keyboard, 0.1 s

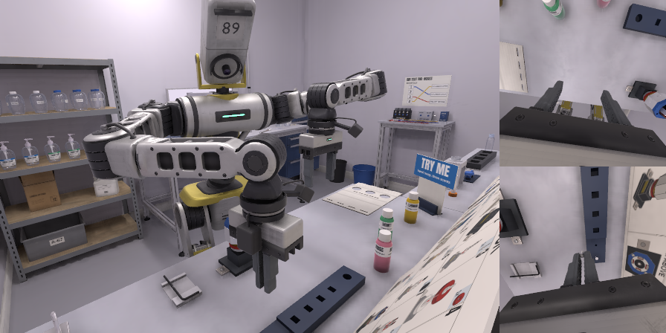R 14 303 364, 0 100 -1, 74 -1 -68, 7. L 174 233 658, 0 100 0, -81 0 -59, 72. Base. Camera 394, -1 28 96, 100 4 0

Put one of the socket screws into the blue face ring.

R> a7 r12 w18 q4 x7
